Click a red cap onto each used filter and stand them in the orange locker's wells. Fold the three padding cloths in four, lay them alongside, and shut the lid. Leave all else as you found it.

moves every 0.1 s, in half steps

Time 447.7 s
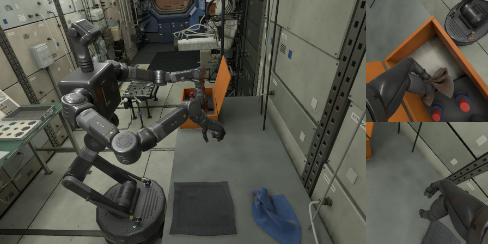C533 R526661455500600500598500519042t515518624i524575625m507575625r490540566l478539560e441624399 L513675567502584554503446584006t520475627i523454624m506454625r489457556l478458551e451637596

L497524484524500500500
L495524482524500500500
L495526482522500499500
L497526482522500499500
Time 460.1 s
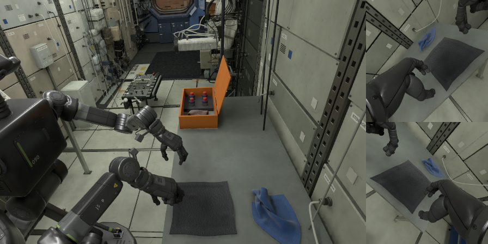C533 R477659368500600500599500517049t515515624i524579625m507579625r490540566l479539560e407625301 L480658418500600501405500531050t515486624i523421626m506421625r491460567l479460559e415650480

R498500504
hold
hold
hold
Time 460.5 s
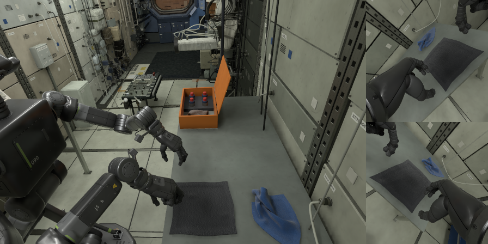C533 R477658368500600500598500517049t515515624i524579625m507579625r490540566l479539560e407625300 L480659418500600500405500531050t515486624i523421626m506421625r491460567l479460559e415650479

hold
R504508500 L504508498
R514518501 L514518499
R528532500 L526532498
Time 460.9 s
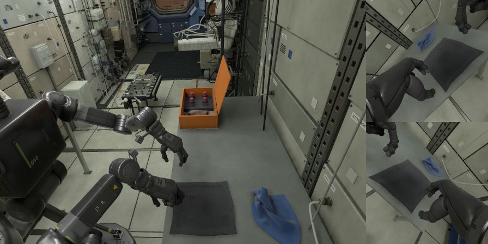C533 R478660367500600500599500517049t515515624i524579625m507579625r490540566l479539560e407626301 L481660418500600500405500531050t515486624i523421626m506421625r491460567l479460559e415650479

R536540499500498498500 L532540496500498498500
R542546499 L538548493
R546548499 L542550493
R548550497502500496500 L546550493498500496500
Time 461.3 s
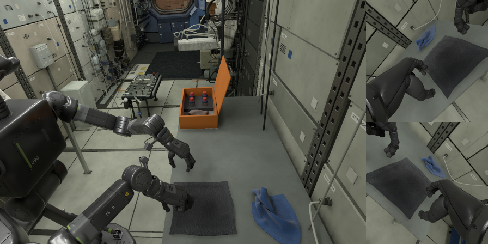C533 R486668367500600500598500518049t515515624i524579625m507579625r490540566l479539560e408629305 L489668417500600501405500530050t515486624i523421626m506421625r491460567l479460559e415651476

R548554499 L546552493
R548554499 L544552493
R550552498500498496500 L544552495500498496500
R550552498 L546552493
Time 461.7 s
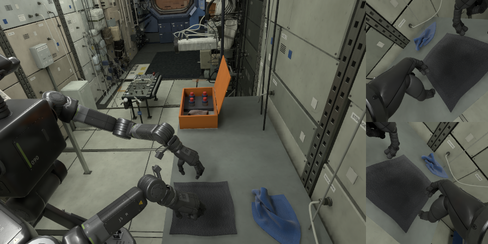C533 R496678367502600501598498519049t515515624i524579625m507579625r490540566l479539560e411633311 L498678415502600500405502530050t515486624i523421626m506421625r491460567l479460559e415652471

R548552497 L544552493
R542548497 L540548493
R536544497500500496500 L534544496
R524538500 L522536496498500496500
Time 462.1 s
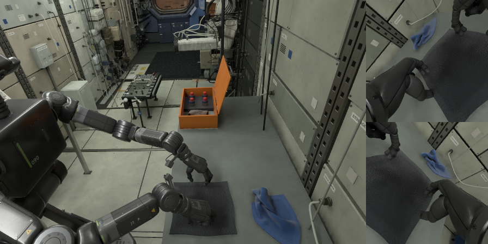C533 R505688366503600501598497519049t515515624i524579625m507579625r490540566l479539560e413635319 L507688414502600500404502529050t515486624i523421626m506421625r491460567l479460559e417650465

R510530499 L510528497
R502518500 L500520500500498498500
hold
hold
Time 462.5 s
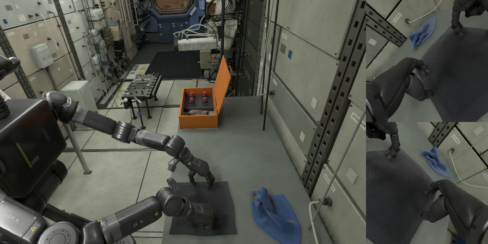C533 R507692366504600501598496519049t515515624i524579625m507579625r490540566l479539560e413637322 L508692413503600499404503528050t515486624i523421626m506421625r491460567l479460559e417651463

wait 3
R498500502 L500500502
R498500504 L500500504
hold
hold
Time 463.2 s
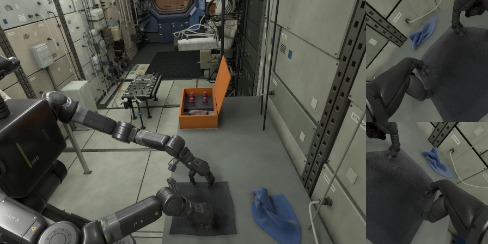C533 R507692367504600501598496519049t515515624i524579625m507579625r490540566l479539560e414637322 L509692414503600499404504528050t515486624i523421626m506421625r491460567l479460559e417651463

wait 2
R498502500 L498502500
R498504500500498500500 L498504500
R498508500 L498508500500502500500
R498508500 L498510500
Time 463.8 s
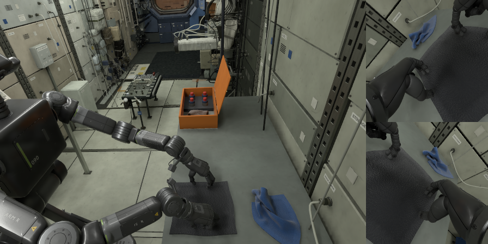C533 R507693366504600501598496520049t515515624i524579625m507579625r490540566l479539560e414637322 L509693414503600499404503529050t515486624i523421626m506421625r491460567l479460559e417651463

R498510500 L498510500
R498510500 L498510498
R498512500e504496504 L498510500
R498512500 L498512500
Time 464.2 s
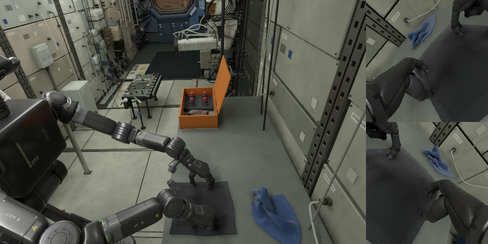C533 R507695366504600501598496520049t515515624i524579625m507579625r490540566l479539560e414637323 L509695414504600499404504529050t515486624i523421626m506421625r491460567l479460559e417651463

R498512500 L496512500
R498500500 L498500500t500500501
R498500500 Lt501500501
hold
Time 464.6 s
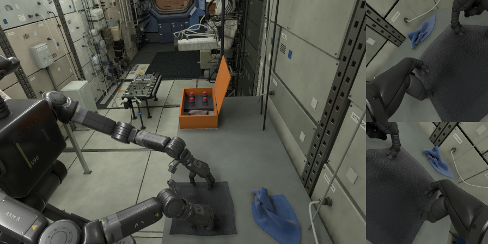C533 R507695366503600501598497520050t515514624i524579625m507579625r490540566l479539560e414637323 L509695414503600499404503529050t515486625i523421626m506421625r491460567l479460559e417651463

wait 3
R498504500
L498504500
R498506500 L498506500
R498508500t500499500 L498508500
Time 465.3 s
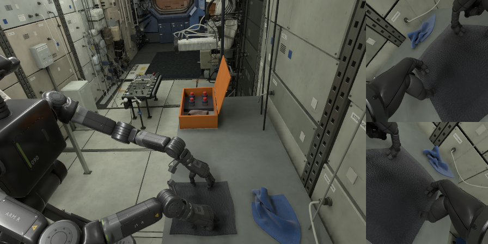C533 R507695366504600501598496520049t515515624i524579625m507579625r490540566l479539560e414637323 L508695414503600499404503529050t515485625i523421626m506421625r491460567l479460559e417651463

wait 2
R498508500 L498508500t501501499
hold
Rt501499500
hold
Rm500501500
Rt501502500i500498500m500498500 Lt501498501i500502500m500502500
Rt500505500i500495500m500495500 Lt500495501i500505500m500505500
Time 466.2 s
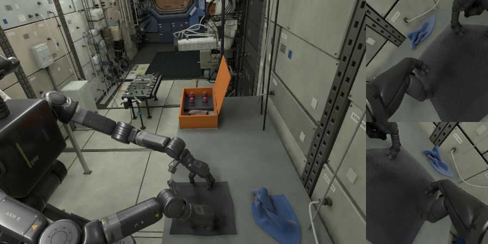C533 R507695366503600501598497520049t515514624i524579625m507579625r490540566l479539560e414637323 L508695414503600499404504529050t515486624i523421626m506421625r491460567l479460559e417651463

R498508500 L498508500
Ri500495500m500495500 Li500505500m500505500
Rt500504500i500495500m500495500 Lt501495500i500506500m500505500
Ri500495500m500495500 Li500506500m500505500
